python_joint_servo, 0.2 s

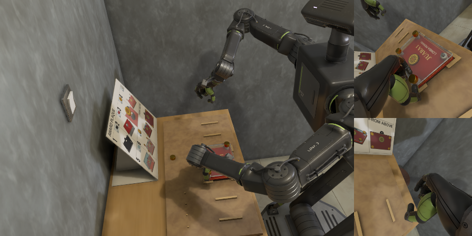R joints 113 55 -125 124 -121 88 -58, 442 -303 129, 0 0 -100, 64 -77 1, 21, tips 17 22 106, 17 72 108, 7 43 74, -10 41 65, -21 39 60. L joints 77 33 -91 79 -65 60 115, 487 73 43, -1 -1 -100, 18 98 -1, 17, tips 17 -24 106, 17 -69 108, 6 -44 74, -10 -40 66, -21 -40 59. Torso joints 421. Base. Camera 550 970 992, 2 -80 -59, -99 6 -11
right.servo_j([1.974, 0.962, -2.182, 2.165, -2.116, 1.535, -1.020])
right.gripper.move(0.021)
right.move_thumb(0.017, 0.022, 0.106)
right.move_index(0.017, 0.072, 0.108)
right.move_middle(0.007, 0.043, 0.074)
right.move_ring(-0.010, 0.041, 0.065)
right.move_little(-0.021, 0.039, 0.060)
left.servo_j([1.337, 0.571, -1.591, 1.382, -1.142, 1.044, 2.007])
left.gripper.move(0.017)
left.move_thumb(0.017, -0.024, 0.106)
left.move_index(0.017, -0.069, 0.108)
left.move_middle(0.006, -0.044, 0.074)
left.move_ring(-0.010, -0.040, 0.066)
left.move_little(-0.021, -0.040, 0.059)
torso.move(0.421)
base.move(0.000, 0.000, 0.000)

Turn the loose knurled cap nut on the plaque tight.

right.move_index(0.016, 0.072, 0.108)
right.move_middle(0.007, 0.044, 0.073)
right.move_ring(-0.010, 0.041, 0.066)
left.servo_j([1.337, 0.572, -1.591, 1.382, -1.142, 1.044, 2.005])
left.gripper.move(0.013)
left.move_thumb(0.017, -0.029, 0.106)
left.move_index(0.017, -0.064, 0.108)
left.move_middle(0.006, -0.043, 0.074)
left.move_little(-0.022, -0.040, 0.058)
